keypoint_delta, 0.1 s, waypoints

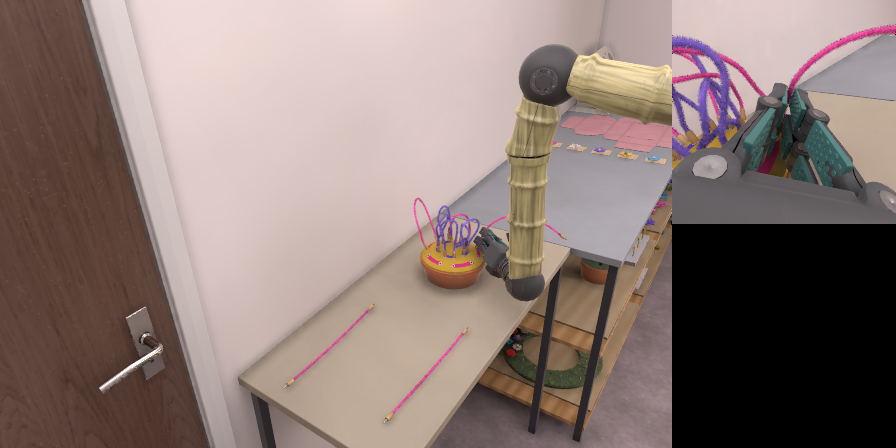R 356 742 1229, -16 3 99, 84 53 12, 7. Base. Camera 847, -4 48 88, 100 8 0

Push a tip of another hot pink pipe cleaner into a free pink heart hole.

R498504500504505501492498500 B500500500
